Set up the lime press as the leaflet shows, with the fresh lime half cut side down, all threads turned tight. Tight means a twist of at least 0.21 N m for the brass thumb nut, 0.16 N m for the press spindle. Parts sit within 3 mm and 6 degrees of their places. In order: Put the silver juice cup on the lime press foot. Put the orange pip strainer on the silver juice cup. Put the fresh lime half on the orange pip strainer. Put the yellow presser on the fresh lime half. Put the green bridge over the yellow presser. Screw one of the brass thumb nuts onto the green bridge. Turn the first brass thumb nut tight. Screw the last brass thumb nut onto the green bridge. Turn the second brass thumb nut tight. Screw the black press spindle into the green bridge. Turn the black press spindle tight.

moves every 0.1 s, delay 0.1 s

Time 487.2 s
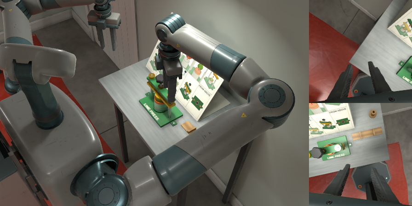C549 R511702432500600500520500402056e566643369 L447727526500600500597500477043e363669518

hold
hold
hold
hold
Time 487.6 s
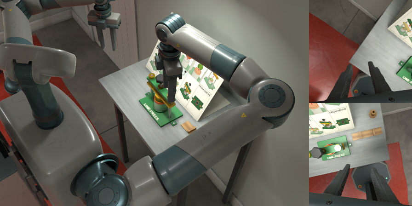C549 R511702432500600500520500402056e566643369 L447727526500600500597500477043e363669518

done
